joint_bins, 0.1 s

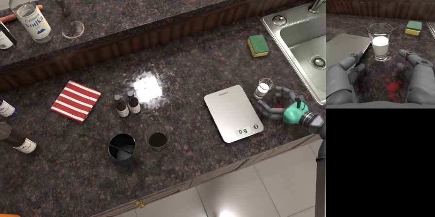R joints 36 194 239 60 -57 17, 1006 -462 40, 86 28 -42, 31 -95 0, 81, tips 18 -49 147, 18 49 147, -18 49 147, -18 -49 147. Torso joints 724. Camera 709 58 952, 40 -11 -91, -33 -94 -4

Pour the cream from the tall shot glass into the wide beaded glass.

128 128 128 128 128 128 165 128 128 128 128 128 128 128 128 128 128 128 128 128
